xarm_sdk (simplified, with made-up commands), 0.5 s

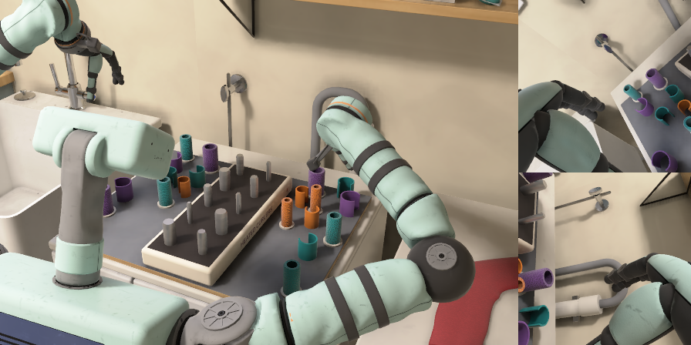R 633 -256 1052, 50 -19 -85, 71 65 27, 81, tips 13 -10 103, 18 89 104, 3 90 105. L 516 192 1165, 0 0 -100, -100 0 0, 81, tips 13 10 103, 18 -89 104, 3 -90 105. Base. Camera -369 -474 1591, 81 31 -50, 36 -93 -1
right.set_servo_cartesian([633.5, -255.7, 1051.9, 162.3, 27.2, 124.5])
right.set_gripper_position(850)
right.move_thumb(12.8, -10.4, 103.3)
right.move_index(17.8, 89.0, 104.3)
right.move_middle(3.4, 89.6, 105.3)
left.set_servo_cartesian([515.6, 192.3, 1164.7, 179.9, 0.0, -90.0])
left.set_gripper_position(850)
left.move_thumb(12.7, 10.3, 103.3)
left.move_index(17.8, -89.0, 104.3)
left.move_middle(3.4, -89.5, 105.2)
base.move(0.0, 0.0, 0.0)

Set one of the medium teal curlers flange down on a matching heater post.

right.set_servo_cartesian([588.8, -268.8, 1013.9, 177.9, 2.4, 112.0])
right.move_thumb(12.6, -10.3, 103.3)
left.set_servo_cartesian([515.2, 192.3, 1164.7, 179.9, 0.0, -90.0])
